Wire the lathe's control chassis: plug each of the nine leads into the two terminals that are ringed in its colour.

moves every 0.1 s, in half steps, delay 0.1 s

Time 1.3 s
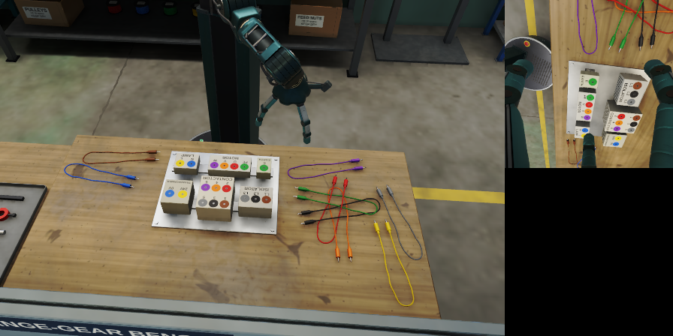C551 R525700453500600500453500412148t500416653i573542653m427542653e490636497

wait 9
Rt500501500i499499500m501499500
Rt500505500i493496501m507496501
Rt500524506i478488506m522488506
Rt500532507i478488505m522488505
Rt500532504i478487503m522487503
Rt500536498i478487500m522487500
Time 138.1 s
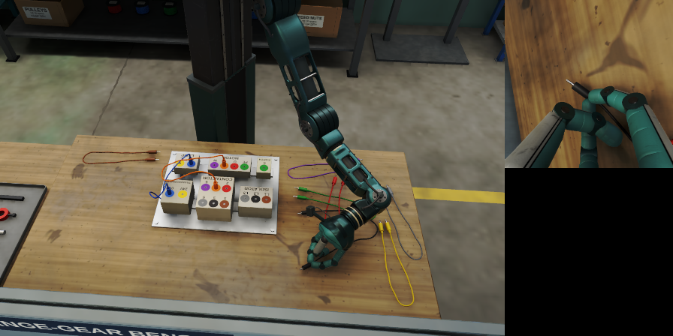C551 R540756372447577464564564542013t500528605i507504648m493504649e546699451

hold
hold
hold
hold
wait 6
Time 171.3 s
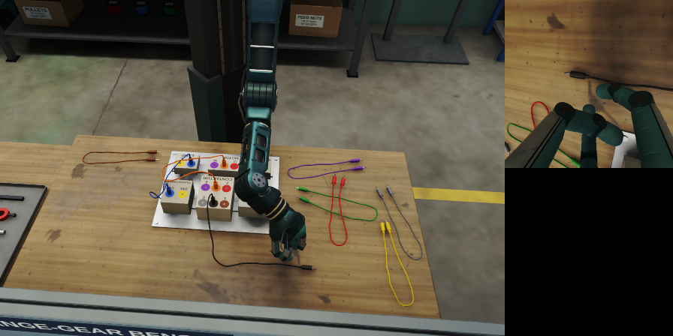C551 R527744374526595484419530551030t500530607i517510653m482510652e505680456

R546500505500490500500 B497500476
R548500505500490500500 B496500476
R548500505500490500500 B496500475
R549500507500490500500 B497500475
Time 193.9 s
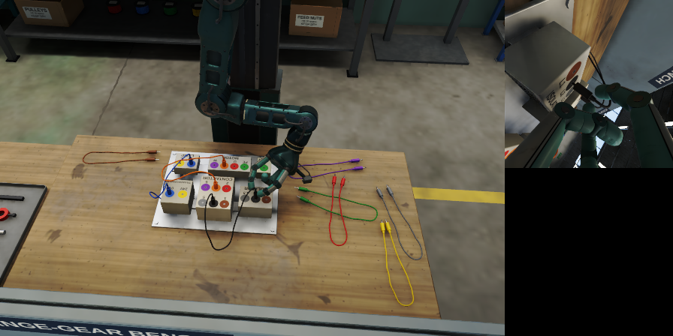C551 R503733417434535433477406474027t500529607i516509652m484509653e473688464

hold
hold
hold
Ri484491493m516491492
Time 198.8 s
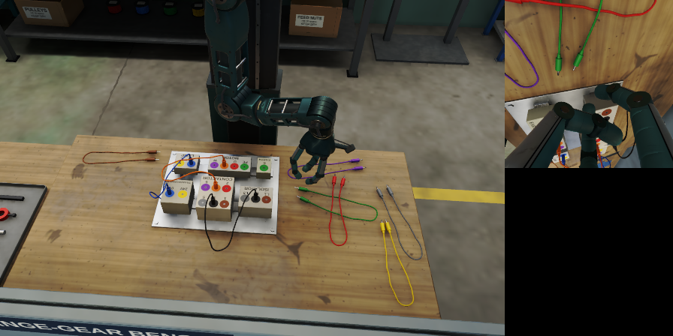C551 R540732428480596479445471422027t500529607i515509652m484509652e488689461

R567524505566492461500
R565526508558486462500
R563526508550484463500
R556526504540484469500
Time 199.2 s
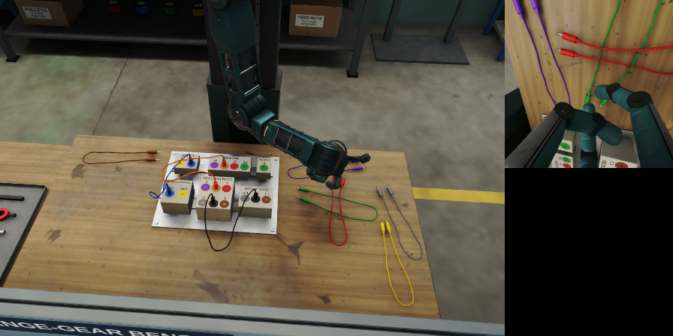C551 R555737430507597524449524417027t500529607i515509652m484509652e498687450

R552524500530484476500
R542524503523484482500
R531524510519486485500
R517528515511490491500
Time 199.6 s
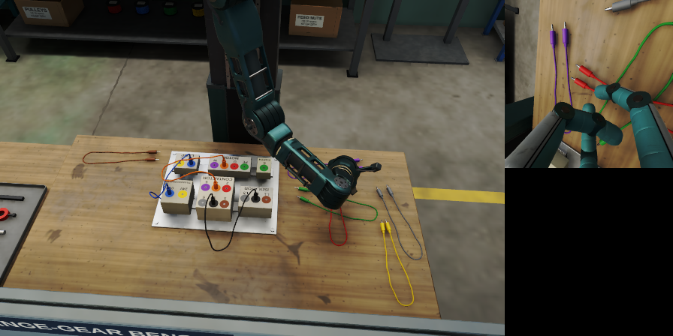C551 R567741431519585548466552422027t500529607i515509652m484509652e508683437

R507530516
R499520510500498500500
hold
hold
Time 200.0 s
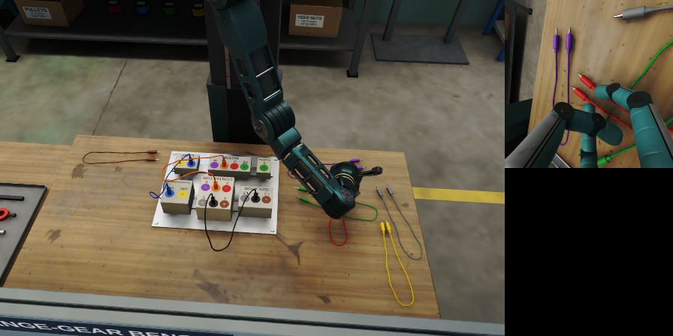C551 R569747434520582554471558423027t500529607i515509652m484509652e513680433

hold
hold
hold
hold
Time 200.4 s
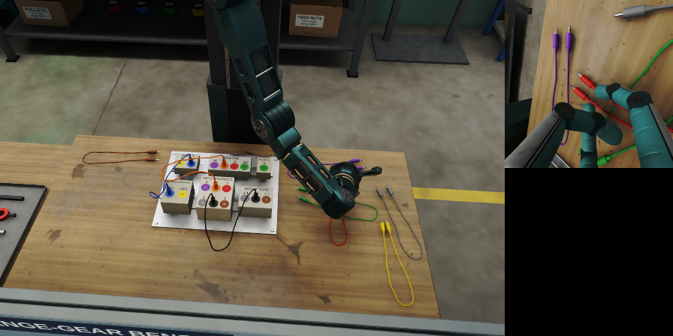C551 R569747434520582554471557423027t500529607i515509652m484509652e513680433

hold
hold
hold
hold
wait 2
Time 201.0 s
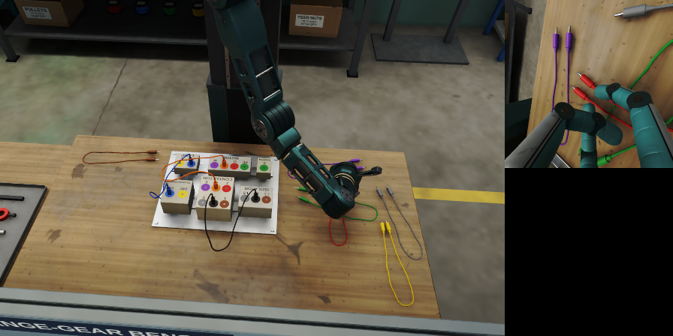C551 R569747434520582554471557423027t500529607i515509652m484509652e513680433

R505512508
R507524516
R507530518
R507528514
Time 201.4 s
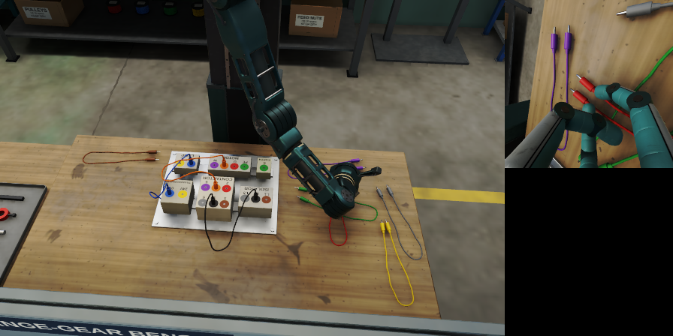C551 R570750436520582554471557423027t500529607i515509652m484509652e514680433

R505524510
R503520508
R502516504500500500500
R500512502m500500501
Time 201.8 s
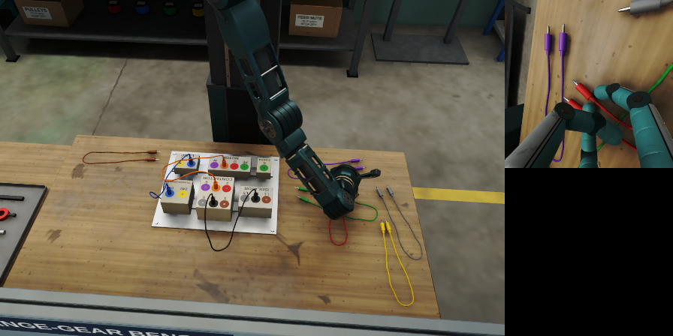C551 R571754438520582554472558423025t500529607i514508652m485509652e517678431

Ri502501502m499501502
Ri504503503
Ri506504504m496502503
Ri508505504m494503504
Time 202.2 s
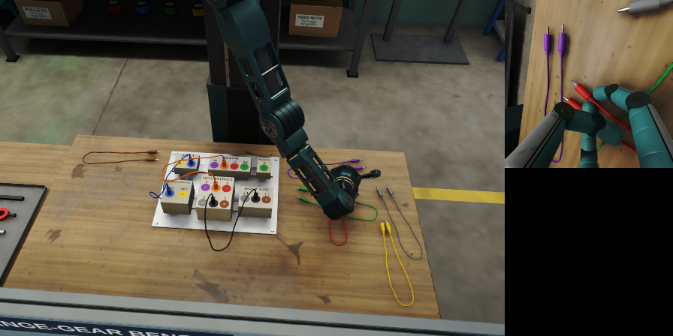C551 R571755438520582554472558423023t500529607i513508651m487507651e518677430

R498510504t500500499i510506504m492505504
Ri512507504m490506504
Ri493496499m507496499
Ri488493493m512493493
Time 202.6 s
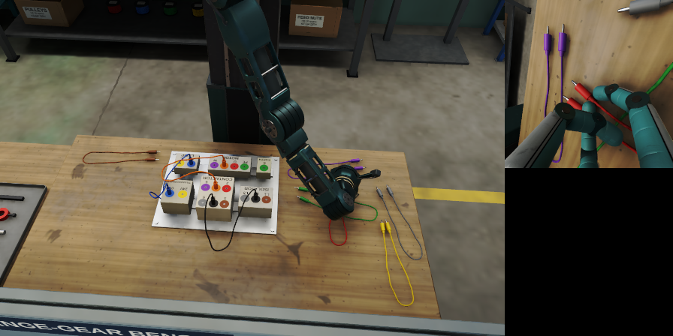C551 R571755438520582554472558423023t500529606i513508651m487507652e518677430

hold
Ri495497496m505497496
Rt500500498i496498498m504498498
Ri497499499
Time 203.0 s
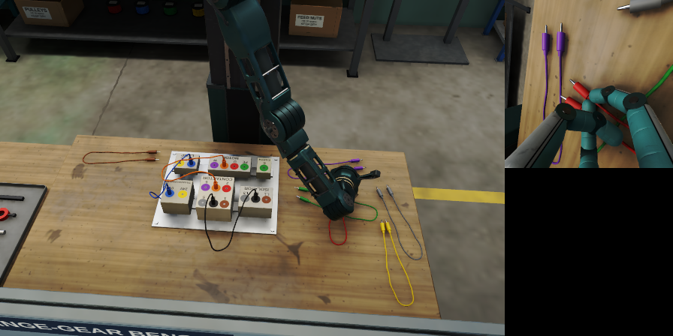C551 R571755438520582554472557423016t500529606i509505649m492505649e518677430

hold
hold
hold
hold
R500506502t500500503m506496497
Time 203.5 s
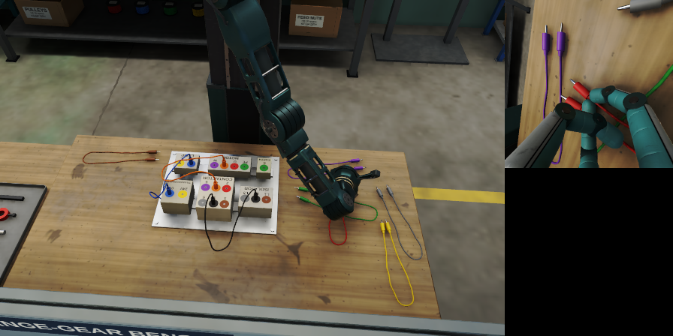C551 R571755438520582554472557423016t500529604i509505649m492505649e518677430

R500510504t500500501m508496495
Rt500500499
R498506502t500500499
R500494502m507496496
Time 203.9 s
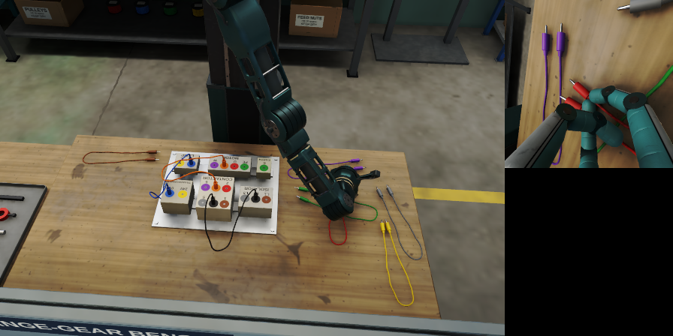C551 R571756438520582554472558423015t500529605i509505649m492505649e519676429

R500478502i498499500
R500466500t500500501i496497498m508496495
R496462500i492496495
R496474500t500500502i491494494m507496496
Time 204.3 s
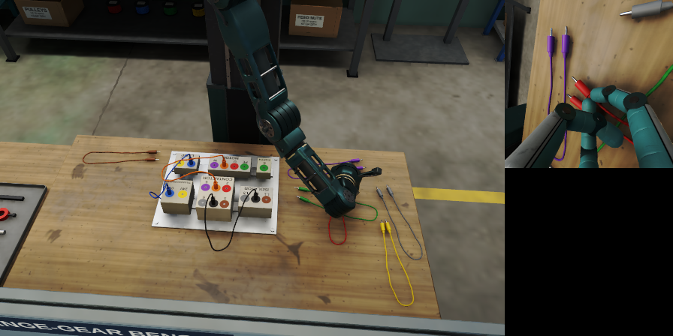C551 R571752438520582554471557423015t500529605i510506650m494503648e515679433

Ri490494493m507496495
Ri490494493m508496495
hold
hold
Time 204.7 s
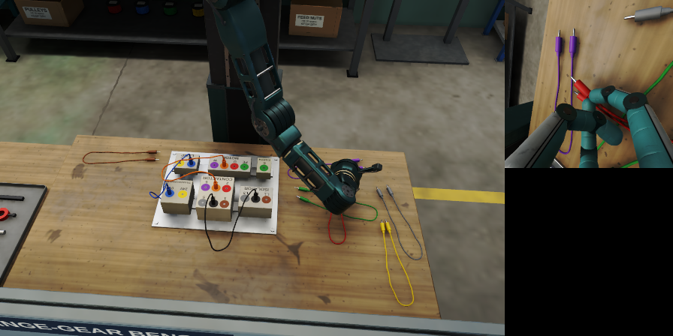C551 R571749438520582554471557423014t500529607i508505649m494503648e513681435

hold
hold
hold
hold
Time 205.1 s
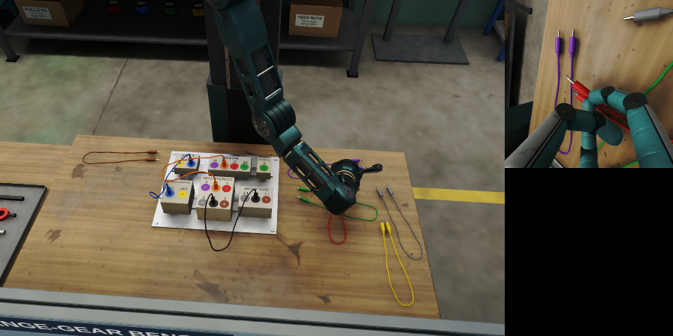C551 R571749438520582554471557423014t500529607i508504648m494504648e513681435

hold
hold
hold
hold
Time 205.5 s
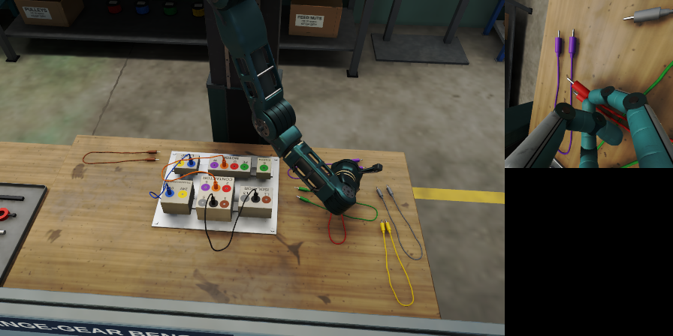C551 R571749438520582554471557423014t500529607i508504648m494504648e513681435

Rt500500498
hold
hold
hold
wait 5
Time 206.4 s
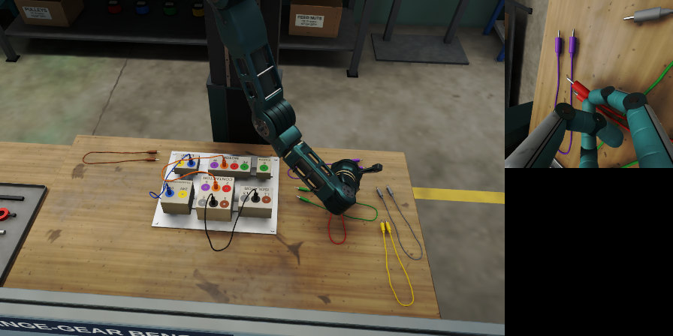C551 R571749438520582554471557423013t500529605i508504648m494504648e513681435

hold
hold
hold
hold
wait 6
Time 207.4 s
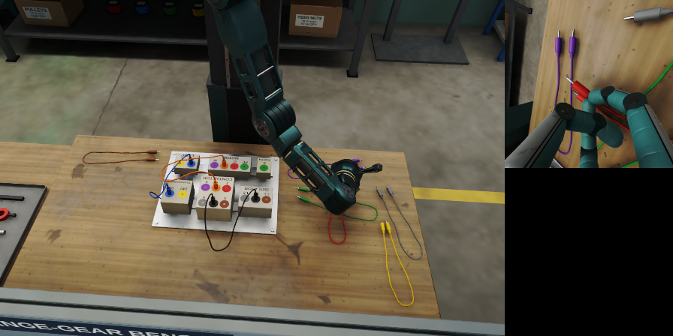C551 R571749438520582554471557423013t500529605i508504648m494504648e513681435

hold
hold
hold
hold
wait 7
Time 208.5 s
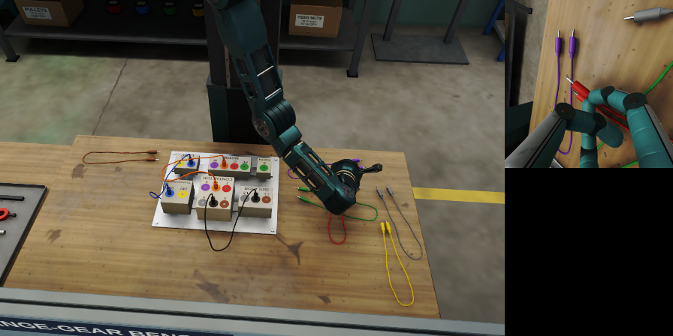C551 R571749438520582554471557423013t500529605i508504648m494504648e513681435

hold
hold
hold
hold
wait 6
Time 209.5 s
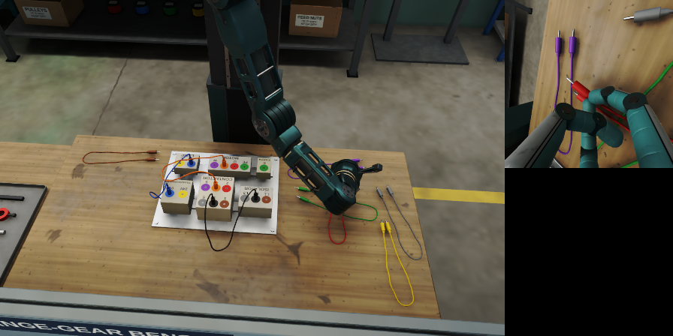C551 R571749438520582554471557423013t500529605i508504648m494504648e513681435

hold
hold
hold
hold
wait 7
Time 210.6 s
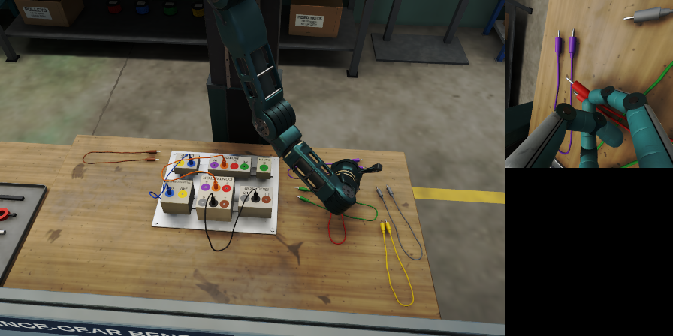C551 R571749438520582554471557423013t500529605i508504648m494504648e513681435

hold
hold
hold
hold
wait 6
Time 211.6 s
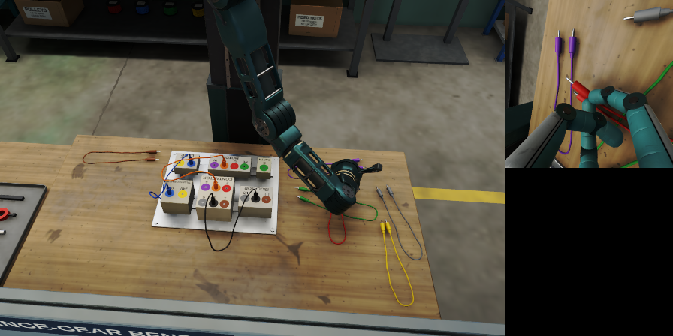C551 R571749438520582554471557423013t500529605i508504648m494504648e513681435

hold
hold
hold
hold
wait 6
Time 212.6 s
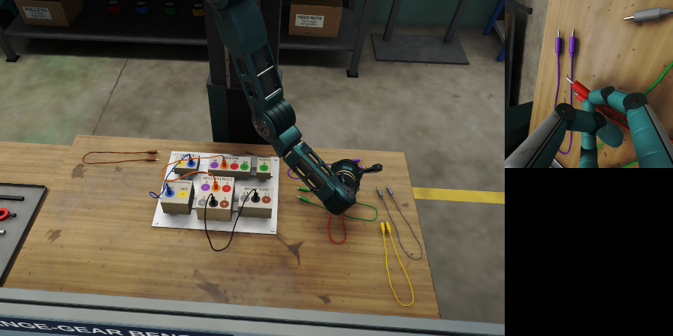C551 R571749438520582554471557423013t500529605i508504648m494504648e513681435

hold
hold
hold
hold
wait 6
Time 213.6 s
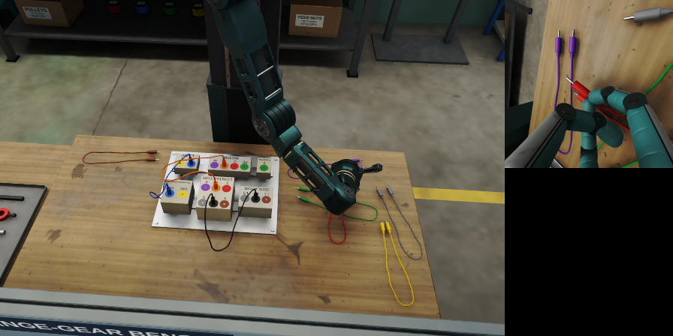C551 R571749438520582554471557423013t500529605i508504648m494504648e513681435

hold
hold
hold
hold
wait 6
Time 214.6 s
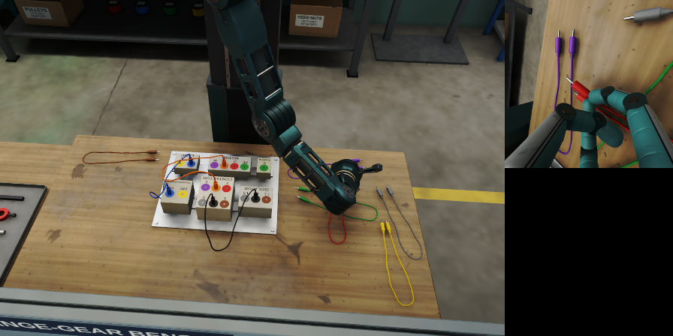C551 R571749438520582554471557423013t500529605i508504648m494504648e513681435

hold
hold
hold
hold
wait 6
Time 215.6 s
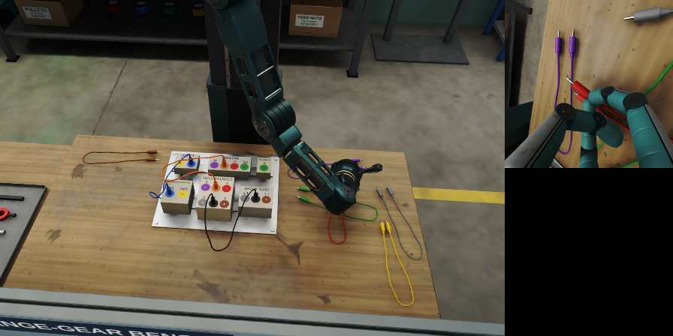C551 R571749438520582554471557423013t500529605i508504648m494504648e513681435

hold
hold
hold
hold
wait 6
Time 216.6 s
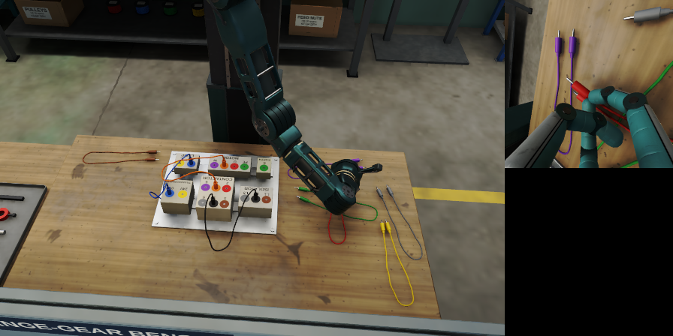C551 R571749438520582554471557423013t500529605i508504648m494504648e513681435

hold
hold
hold
hold
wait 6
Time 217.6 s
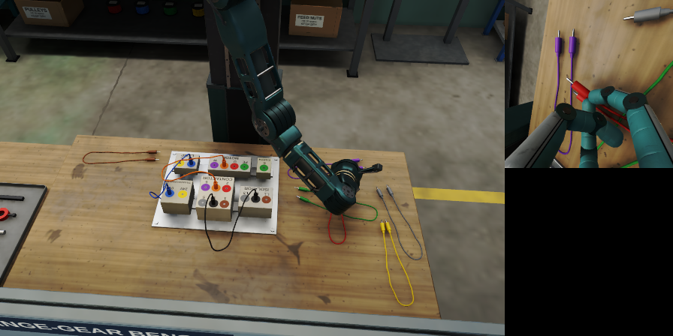C551 R571749438520582554471557423013t500529605i508504648m494504648e513681435

hold
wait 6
R500488500
R502472500
R502450500500504500500
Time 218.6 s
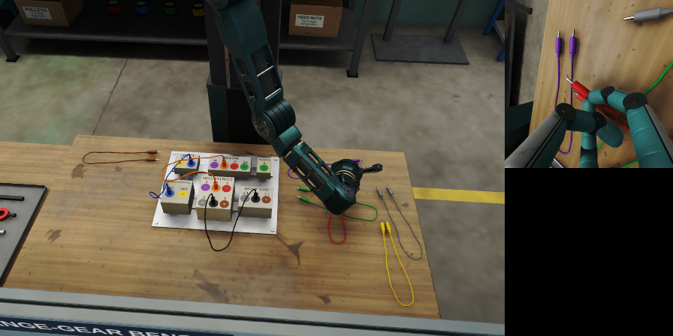C551 R571748438520582554471557423013t500529605i508504648m494504648e513681435

R504432502500508498500
R502418504498514496500
R502410502498518496500
R504406502502516496500
